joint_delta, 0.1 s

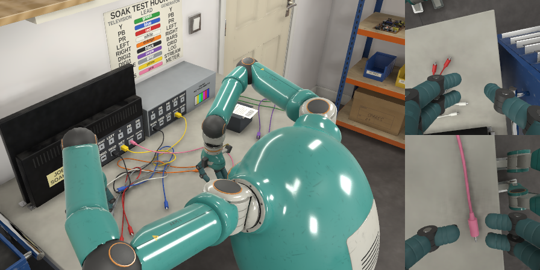R joints 107 44 -84 131 88 -78 -65, 302 -37 889, 0 1 -100, -100 9 0, 26, tips 0 -22 129, 12 21 131, -12 21 131. L joints 104 119 -69 125 114 -89 -71, 343 394 1069, 12 -4 -99, 25 97 -1, 26, tips 0 22 146, 12 -21 147, -12 -21 147. Torso joints 442. Base. Camera -293 750 1785, 52 -64 -57, -77 -63 1

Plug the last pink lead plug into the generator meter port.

R496497499493502503484498t500503500i500499500m500499500 L500500500500500500500499t500500500i500500500m500500500 B500500500
